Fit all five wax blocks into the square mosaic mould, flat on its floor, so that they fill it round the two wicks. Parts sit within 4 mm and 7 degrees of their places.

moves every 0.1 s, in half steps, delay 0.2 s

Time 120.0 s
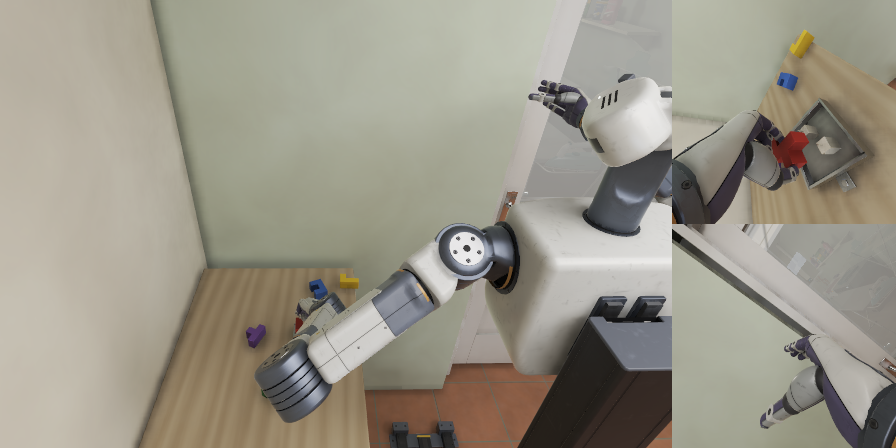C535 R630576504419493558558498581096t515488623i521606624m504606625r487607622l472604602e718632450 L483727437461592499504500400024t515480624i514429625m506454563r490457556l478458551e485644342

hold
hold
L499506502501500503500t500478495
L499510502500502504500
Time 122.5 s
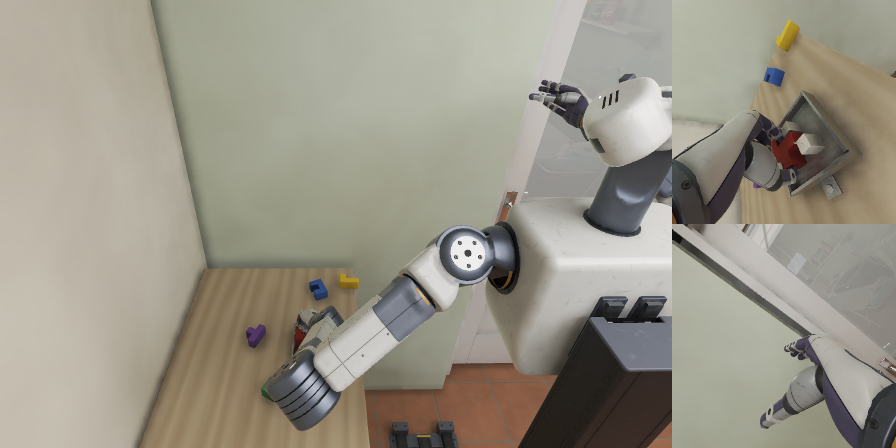C535 R630576503419493558558498581096t515488623i521606624m504606625r487607622l472604602e718632450 L483739437460591499502500400027t514483624i514427625m506454563r490457556l478458551e489653343

Lt501501500i500498500m500501505r500501502l500501501
Li500498500m500502507r500502506l501502505
Lm500502507r500502504l500502504
Lm500501507r500501507l501502506
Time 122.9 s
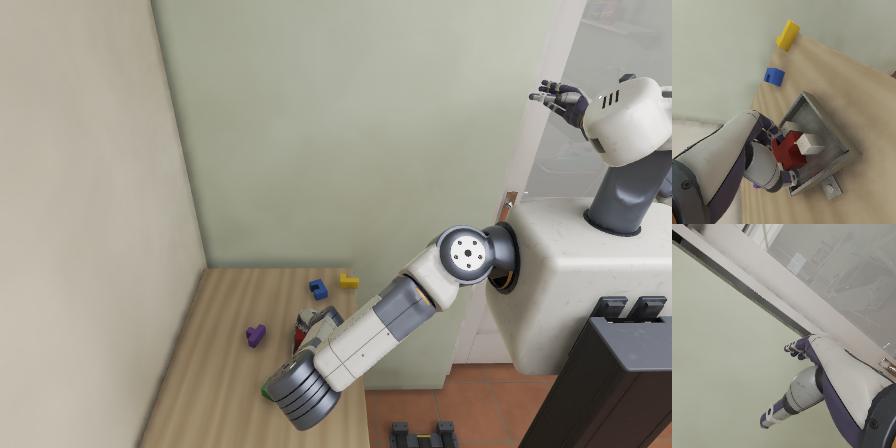C535 R630576503419493558558498581096t515488623i521606624m504606625r487607622l472604602e718632450 L483739437460591499502500400031t514485624i514423625m506455565r490457557l478458551e489653343

L500496500r500501505
L500490500r500501505l501501504
L500480500r500500502
L500472500m500500501r500500501
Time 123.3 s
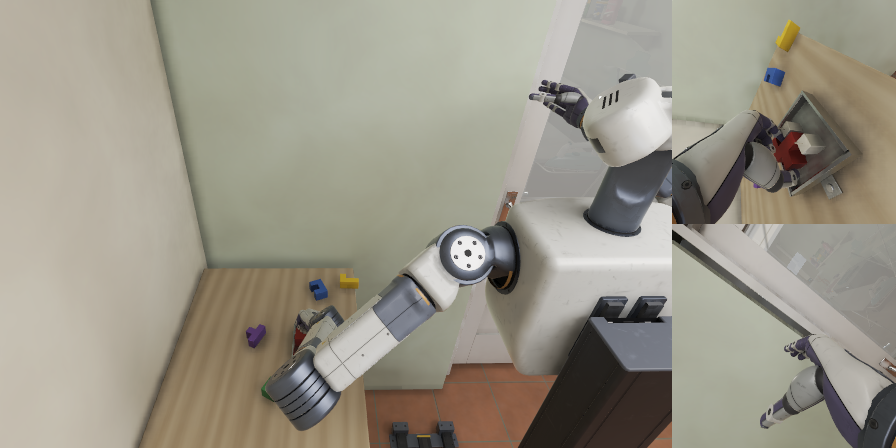C535 R630576503419493558558498581096t515488623i521606624m504606625r487607622l472604602e718632450 L483739437460591499502500400031t514485624i514422625m506457573r490460564l479461558e489653343

L501464507500498500500t501512500i501488500
L503462520499496497500t501515500i501484500e477476517
L505464541500492491500e470484538
L507468567500488487500i500494500e468496560
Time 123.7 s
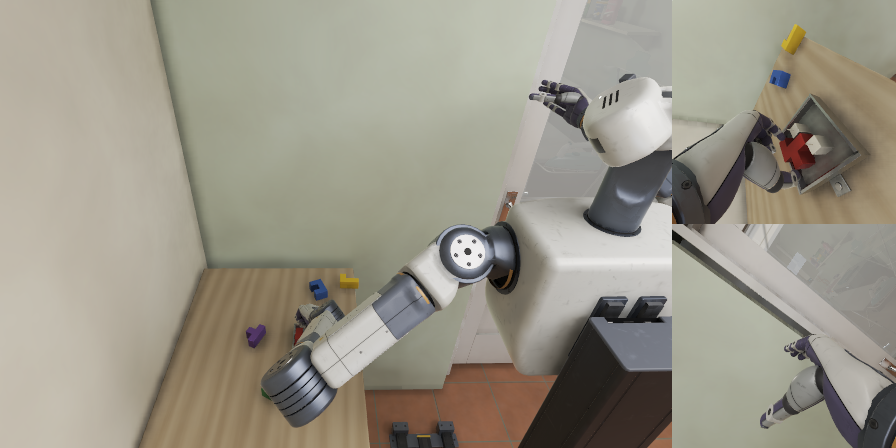C535 R630576503419493558558498581096t515488623i521606624m504606625r487607622l472604602e718632450 L483733438460592499502500400039t515491624i515416625m506457574r490460566l479461559e487650343

L510476592503482481500t500502500e474516577
L513484607502480479500e483534591
L514492614503478477500e495548593
L514496614503478477500e508558591
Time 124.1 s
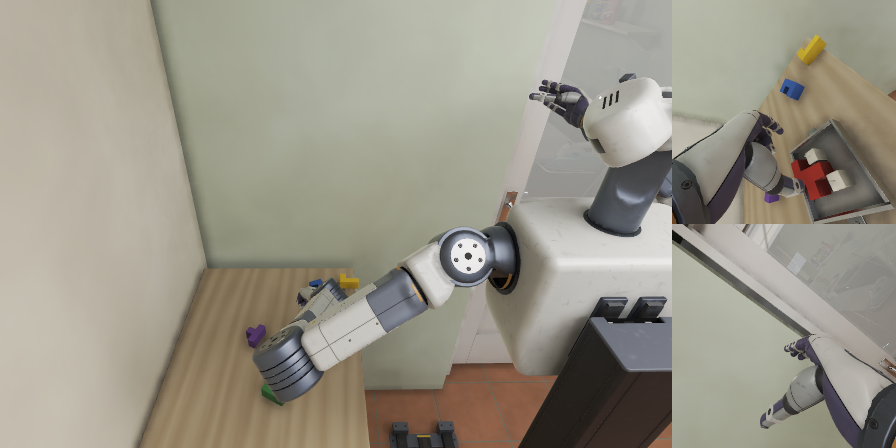C535 R630576503419493558558498581096t515488623i521606624m504606625r487607622l472604602e718632450 L485728451469595497511500401054t515500624i515406625m506457574r490460566l479461559e482649352

L514500614506478476500
L514506614508478477500
L514512612509478480500
L515518608509480480500
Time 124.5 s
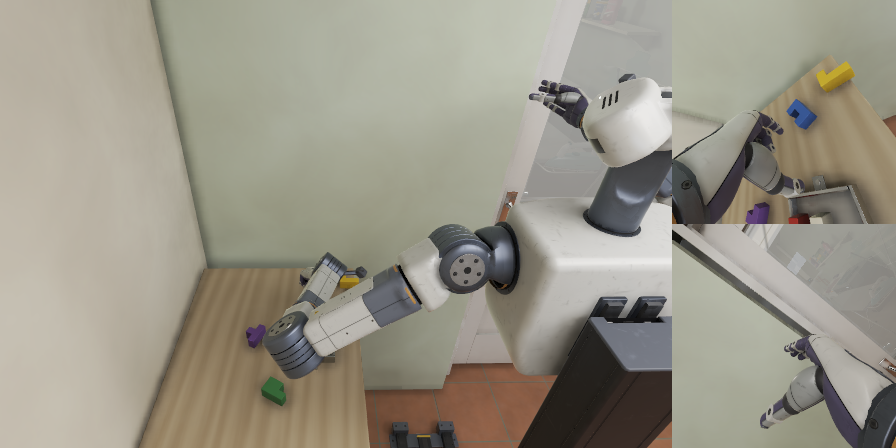C535 R630576503419493558558498581096t515488623i521606624m504606625r487607622l472604602e718632450 L488728472484599495526500403054t515500624i515406625m506457574r490460566l479461559e483659370

L514522592507482483500
L508522570505486487500
L506518544504490493500
L502510522505496496500
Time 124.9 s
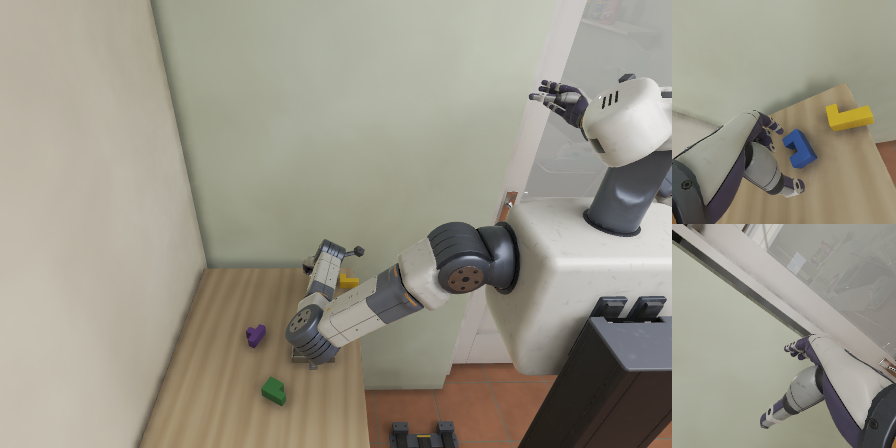C535 R630576504419493558558498581096t515488623i521606624m504606625r487607622l472604602e718632450 L491731492497600498538499407054t515500624i515406625m506457574r490460566l479461559e491671386

L501504507
hold
hold
hold
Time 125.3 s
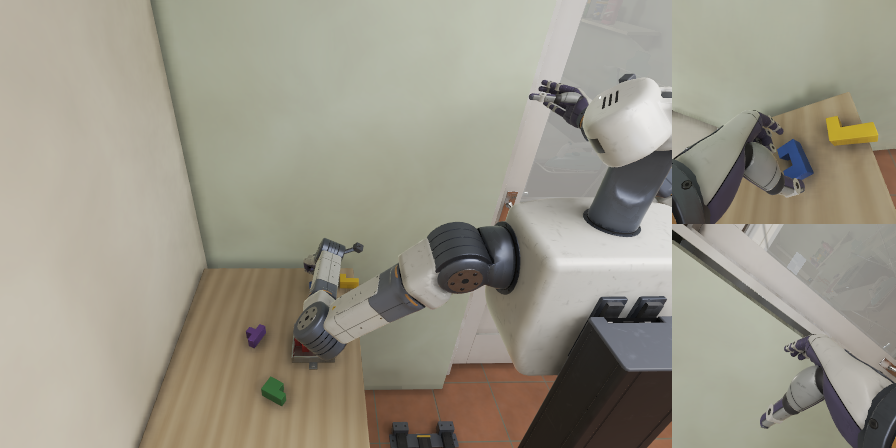C535 R630576503419493558558498581096t515488623i521606624m504606625r487607622l472604602e718632450 L492733496500600500540500409054t515500624i515406625m506457574r490460566l479461559e495674391

L498516499
L496532498499498502500
L497538496
L498530499t500498500i500502500
L500520500t500493501i500508501m500500499r500500499
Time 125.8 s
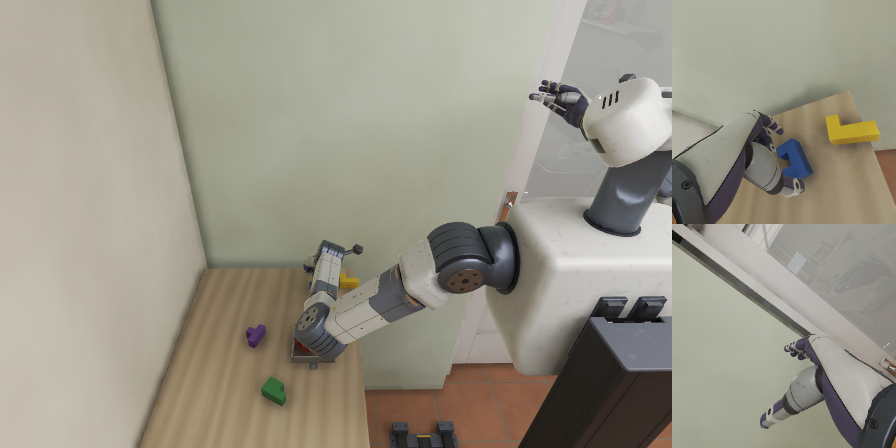C535 R630576504419493558558498581096t515488623i521606624m504606625r487607622l472604602e718632450 L492735496500600500540500408054t515500624i515406625m506457574r490460566l479461559e496675391

L500514500t500499500i500502500m500499500r500500501
Lt500491501i500509501m500500499r500500499l500499499
L500504500t500501500i500498500m500500501r500500501l500500501
Ll500500501
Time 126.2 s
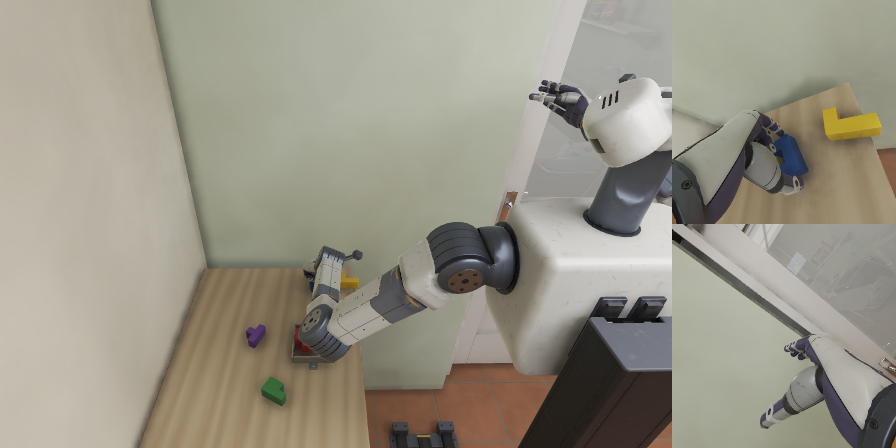C535 R630576503419493558558498581096t515488623i521606624m504606625r487607622l472604602e718632450 L491740496499600500541500409047t515496625i515411626m506457574r490460566l479461559e498677392

Lt500499499i500501499
Lt500496499
Lt500499500i500501500r500500499
Lt500490500i500509500m500500498r500500498l500499498
Lt501481499i501519499m500500497r500500497l501500497
